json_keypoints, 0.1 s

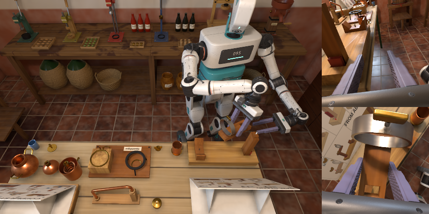R 539 -179 303, 14 -24 -96, -98 -17 -10, 53. L 450 77 105, -18 -95 -27, -98 19 -3, 52. Base. Camera 1001 -664 1113, -65 16 -75, 25 97 -1
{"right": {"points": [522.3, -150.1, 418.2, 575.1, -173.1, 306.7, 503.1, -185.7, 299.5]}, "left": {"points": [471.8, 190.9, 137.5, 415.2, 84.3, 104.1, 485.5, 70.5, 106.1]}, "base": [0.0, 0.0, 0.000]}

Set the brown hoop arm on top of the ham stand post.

{"right": {"points": [533.5, -101.4, 426.6, 573.0, -134.7, 313.8, 509.7, -136.9, 310.1]}, "left": {"points": [471.8, 191.2, 137.7, 415.3, 84.6, 104.3, 485.6, 70.8, 106.3]}, "base": [0.2, 0.0, 0.000]}
